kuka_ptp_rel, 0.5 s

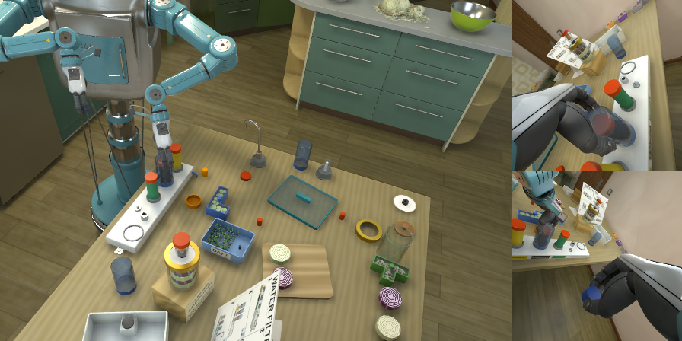R joints 84 18 -85 125 47 -95 86, 376 12 280, 0 0 -100, 96 28 0, 22, tips 15 25 124, 21 63 125, 4 62 125. L joints 81 56 -104 114 36 -74 99, 472 289 155, -1 0 -100, -90 -44 1, 64, tips 16 -7 124, 21 -86 125, 4 -86 125. Torso joints 438. Base. Camera 1531 534 1146, -72 6 -69, -1 100 9

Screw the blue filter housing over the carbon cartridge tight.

R: PTP_REL {A1 0.04, A2 -0.09, A3 0.02, A4 0.03, A5 0.03, A6 -0.11, A7 0.07}
R: GRIP(7.5)
L: PTP_REL {A1 -2.18, A2 -11.04, A3 4.85, A4 -9.86, A5 10.16, A6 -21.43, A7 26.23}
